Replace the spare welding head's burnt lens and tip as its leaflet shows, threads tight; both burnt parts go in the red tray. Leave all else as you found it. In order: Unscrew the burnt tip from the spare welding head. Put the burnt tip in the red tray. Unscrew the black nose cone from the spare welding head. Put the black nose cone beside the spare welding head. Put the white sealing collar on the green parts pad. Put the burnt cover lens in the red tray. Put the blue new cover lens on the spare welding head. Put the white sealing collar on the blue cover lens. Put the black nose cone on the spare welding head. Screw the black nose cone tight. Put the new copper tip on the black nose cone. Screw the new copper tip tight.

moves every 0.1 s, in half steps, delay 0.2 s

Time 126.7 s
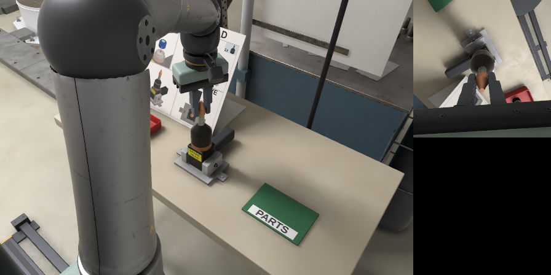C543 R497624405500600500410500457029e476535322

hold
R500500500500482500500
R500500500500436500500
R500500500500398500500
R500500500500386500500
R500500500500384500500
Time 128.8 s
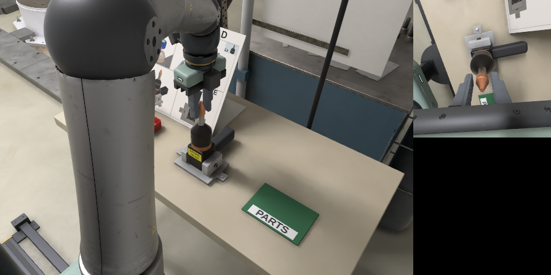C543 R497624405500600500545500589029e478535321

R500500500500384500500
R500500500500384500500
R500500500502404500500
R500500500502450500500
R500500500500486500500
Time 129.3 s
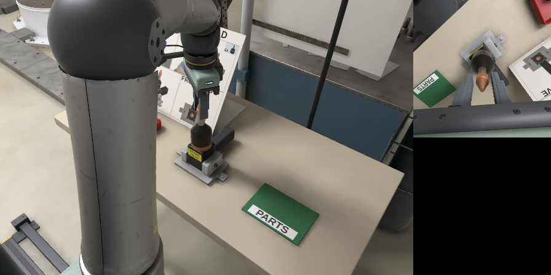C543 R497624405500600500444500583029e478535321

hold
hold
R500500500500500500471
hold
hold
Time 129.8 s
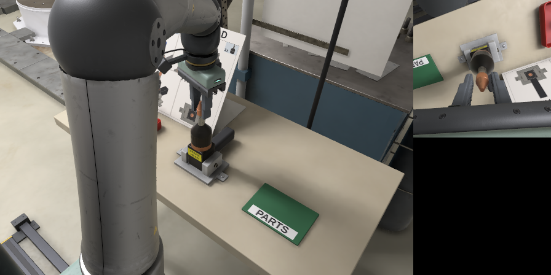C543 R497624405500600500439500579019e479535321

hold
R500500500500518500500
R500500500500564500500
R500500500500602500500
R500500500500614500500
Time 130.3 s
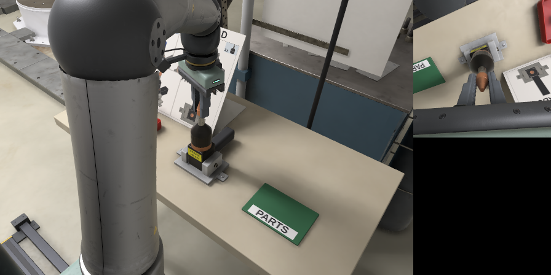C543 R497624405500600500468500595018e478535321

R500500500500616500500
R500500500500616500500
R500500500500616500500
R500500500500616500500
R500502500500616500500
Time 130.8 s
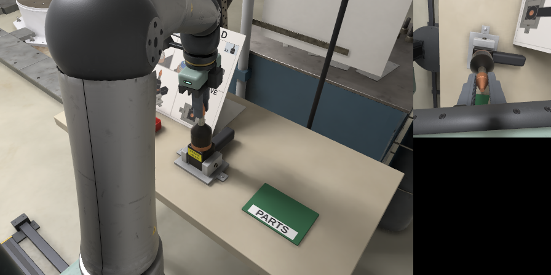C543 R497624405500600500563500578018e478535321

R500502500500616500500
R500502500500616500500
R500502500500616500500
R500502500500616500500
R500502500500616500500
